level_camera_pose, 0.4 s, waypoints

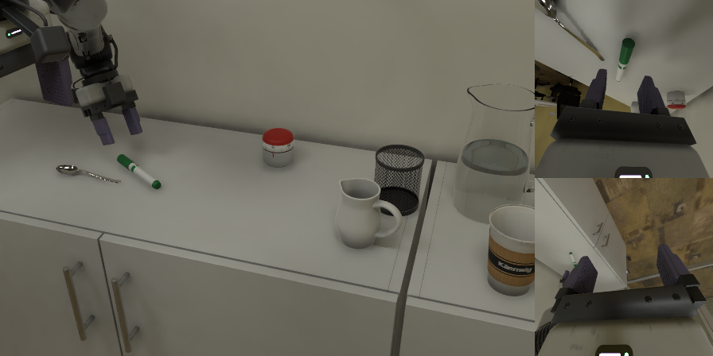R -259 283 580, 0 100 0, -53 0 -85, 94. L -294 579 1080, 29 90 -33, 75 0 66, 50. Camera 652, -1 54 84, 100 2 0
R435571395500600500447500415094 L427645520529590467575500566050

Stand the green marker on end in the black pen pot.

L426653520529590467575500566050
